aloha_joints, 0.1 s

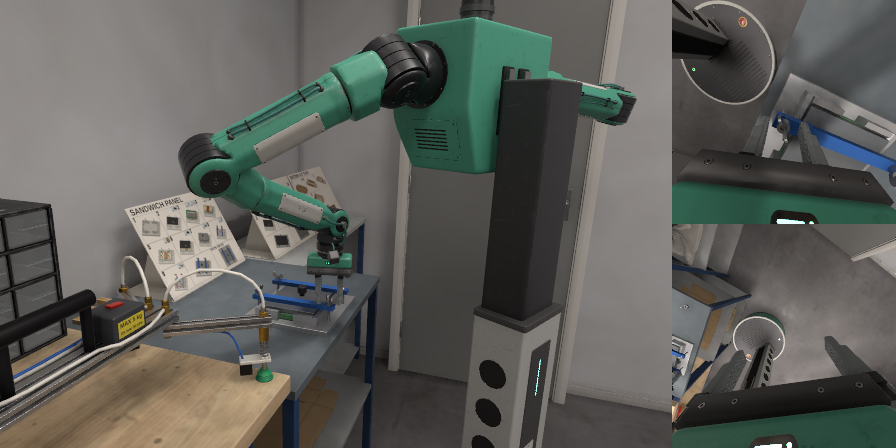R joints 110 111 -97 137 -86 104 -133, 285 -488 462, 0 0 -100, -35 -94 0, 110. L joints 46 53 -108 123 -146 67 -138, 275 223 75, 0 0 -100, 72 70 0, 41. Torso joints 918. Base. Camera -576 971 550, 72 -65 -24, -66 -75 2
[0.796, 0.918, -1.882, 2.153, -2.553, 1.173, -2.410, 0.37, 1.923, 1.939, -1.688, 2.386, -1.497, 1.809, -2.322, 1.00, 0.918, 0.000, 0.000, 0.000]

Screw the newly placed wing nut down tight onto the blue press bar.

[0.796, 0.919, -1.881, 2.153, -2.553, 1.173, -2.409, 0.45, 1.923, 1.939, -1.688, 2.387, -1.497, 1.809, -2.322, 1.00, 0.918, 0.000, 0.000, 0.000]
